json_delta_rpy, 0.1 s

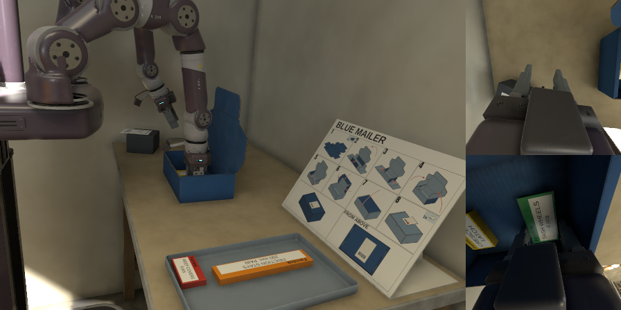R 403 -79 817, -1 0 -100, -2 -100 0, 61. L 420 283 949, 48 13 -87, -22 -94 -26, 46. Base. Camera 119 -1038 1235, 37 88 -29, 93 -37 8

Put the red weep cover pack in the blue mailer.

{"right": {"position": {"x": 0.0, "y": 0.1, "z": 9.5}}}
